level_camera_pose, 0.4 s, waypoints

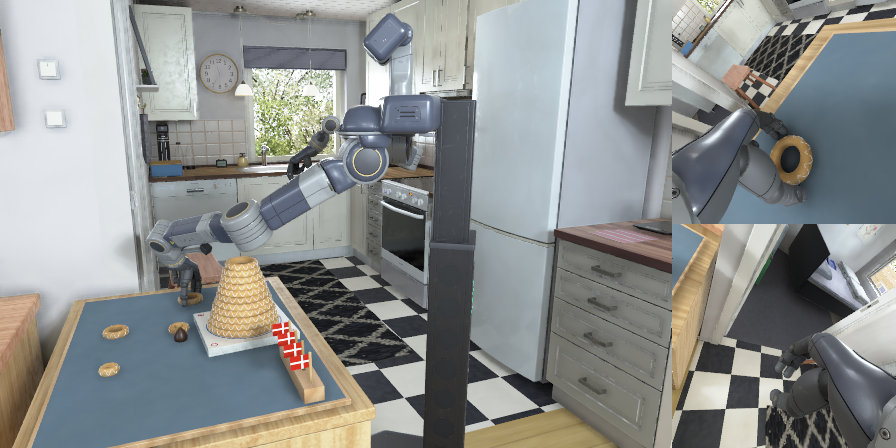R -133 257 1805, -1 100 0, -100 -1 8, 23, tips 15 28 124, 24 66 125, 6 65 125, -10 40 66, -22 39 60. L -425 521 1346, 0 100 0, -6 0 -100, 78, tips 15 0 124, 24 -93 126, 6 -93 125, -10 -40 66, -22 -39 60. Base. Camera 547, 0 22 97, 100 1 0
R467564701499600500400499508023t500500500i500500500m500500500r500500500l500500500 L394630586500600500494500400078t500500500i500500500m500500500r500500500l500500500 B500500500

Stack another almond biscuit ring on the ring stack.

Rr500500499 L394630586500600500494500400061t500490500i500508500m500509500r500500501
